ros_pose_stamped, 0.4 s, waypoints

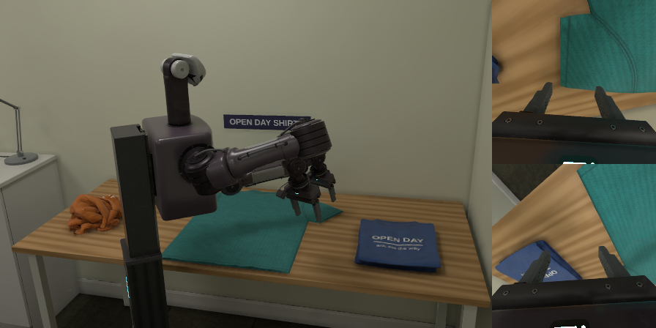R 456 -72 192, 27 8 -96, -45 89 -5, 79. L 695 250 90, 31 13 -94, -39 92 0, 69. Base. Camera -227 -1483 938, 30 89 -33, 94 -33 -5
right_pose: {position: {x: 0.4557, y: -0.0722, z: 0.1917}, orientation: {x: -0.232, y: 0.962, z: 0.007, w: 0.144}}
right_gripper: {position: 0.0790}
left_pose: {position: {x: 0.6948, y: 0.2502, z: 0.0899}, orientation: {x: -0.198, y: 0.965, z: 0.033, w: 0.167}}
left_gripper: {position: 0.0694}
base: {forward: 0.0000, left: 0.0000, turn_left: 0.000}

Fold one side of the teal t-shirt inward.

right_pose: {position: {x: 0.4142, y: -0.0653, z: 0.1435}, orientation: {x: -0.345, y: 0.936, z: 0.016, w: 0.067}}
right_gripper: {position: 0.0690}
left_pose: {position: {x: 0.7047, y: 0.2530, z: 0.0672}, orientation: {x: -0.198, y: 0.967, z: 0.032, w: 0.156}}
left_gripper: {position: 0.0574}
base: {forward: -0.0002, left: -0.0001, turn_left: 0.000}
